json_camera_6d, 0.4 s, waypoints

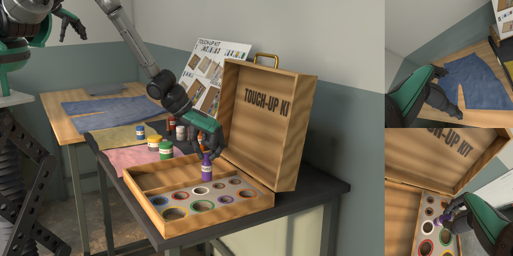R 38 69 984, 4 94 32, 100 -4 -1, 10, tips 15 33 124, 24 57 125, 6 59 125, -10 43 56, -22 42 51. L -533 -403 1683, 4 95 31, -67 25 -70, 96, tips 15 12 123, 21 -106 124, 4 -106 125, -13 -107 122, -28 -104 102. Base. Camera 509, -3 -95 -31
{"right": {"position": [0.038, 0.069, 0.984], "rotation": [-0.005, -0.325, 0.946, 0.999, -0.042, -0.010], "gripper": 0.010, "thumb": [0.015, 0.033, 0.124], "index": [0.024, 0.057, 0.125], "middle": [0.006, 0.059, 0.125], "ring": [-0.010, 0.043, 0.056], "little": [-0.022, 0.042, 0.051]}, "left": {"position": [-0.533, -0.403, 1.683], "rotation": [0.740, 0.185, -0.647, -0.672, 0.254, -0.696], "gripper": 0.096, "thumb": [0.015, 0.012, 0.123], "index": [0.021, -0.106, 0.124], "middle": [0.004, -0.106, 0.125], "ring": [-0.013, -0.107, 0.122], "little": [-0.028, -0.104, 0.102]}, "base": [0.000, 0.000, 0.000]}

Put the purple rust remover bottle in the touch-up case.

{"right": {"position": [0.078, 0.100, 0.951], "rotation": [-0.010, -0.320, 0.947, 0.999, -0.042, -0.004], "gripper": 0.000, "thumb": [0.015, 0.044, 0.121], "index": [0.023, 0.052, 0.124], "middle": [0.006, 0.053, 0.122], "ring": [-0.010, 0.043, 0.056], "little": [-0.022, 0.042, 0.051]}, "left": {"position": [-0.533, -0.403, 1.682], "rotation": [0.747, 0.184, -0.639, -0.664, 0.255, -0.703], "gripper": 0.096, "thumb": [0.015, 0.012, 0.123], "index": [0.021, -0.106, 0.124], "middle": [0.004, -0.106, 0.125], "ring": [-0.013, -0.107, 0.122], "little": [-0.028, -0.104, 0.102]}, "base": [0.000, -0.001, 0.000]}
